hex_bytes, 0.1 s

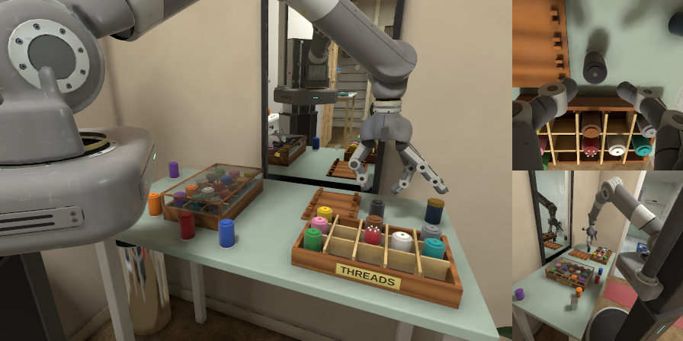R 308 264 665, 4 100 -2, 91 -5 -41, 45, tips 0 -35 176, 30 123 159, 0 33 178, -30 125 157. Base. Camera 375, 0 32 95, 100 1 0

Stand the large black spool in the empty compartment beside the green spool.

8027FB834800800800B38800800800800800800800800800800800800800800800
